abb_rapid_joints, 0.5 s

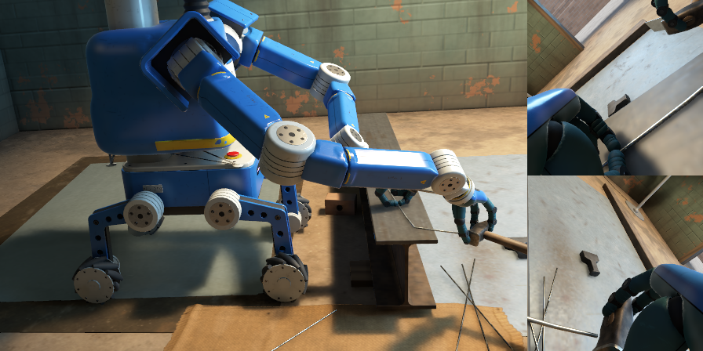R joints 42 49 -45 65 93 -42 -44, 681 -267 202, 10 6 -99, 70 70 12, 47, tips 9 20 123, 26 71 125, -3 93 126. L joints 65 12 -87 85 21 -87 109, 542 -91 195, 13 3 -99, -97 -22 -14, 0, tips 18 -38 105, 19 -52 107, 6 -45 63. Torso joints 20. Base. Camera 379 -1467 784, -12 94 -33, 99 10 -8
T_ROB_R: MoveAbsJ [41.9,48.7,-45.2,64.6,92.6,-41.8,-43.7], vmax, fine, tool0;
T_ROB_R: g_MoveTo 47.2;
T_ROB_R: Set_thumb [9.4,19.8,123.2];
T_ROB_R: Set_index [26.4,71.1,124.6];
T_ROB_R: Set_middle [-2.8,92.9,126.2];
T_ROB_L: MoveAbsJ [65.1,11.8,-87.1,84.7,21.1,-87.4,108.8], vmax, fine, tool0;
T_ROB_L: g_MoveTo 0.0;
T_ROB_L: Set_thumb [17.7,-38.5,104.5];
T_ROB_L: Set_index [19.1,-52.5,107.0];
T_ROB_L: Set_middle [6.4,-44.7,62.9];
Set_torso [19.9];
Set_base [0.0,0.0,0.0];

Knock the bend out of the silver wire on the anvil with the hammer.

T_ROB_R: MoveAbsJ [41.8,49.0,-45.3,65.3,92.2,-41.4,-43.3], vmax, fine, tool0;
T_ROB_R: g_MoveTo 32.2;
T_ROB_R: Set_thumb [17.9,55.0,111.1];
T_ROB_R: Set_index [20.7,51.5,118.4];
T_ROB_R: Set_middle [4.3,65.7,121.2];
T_ROB_L: MoveAbsJ [66.0,16.4,-85.9,92.2,21.5,-90.6,107.9], vmax, fine, tool0;
T_ROB_L: Set_thumb [18.7,-41.4,103.0];
T_ROB_L: Set_index [20.0,-48.4,104.6];
T_ROB_L: Set_middle [6.4,-44.8,62.7];
Set_base [0.1,-0.1,0.0];
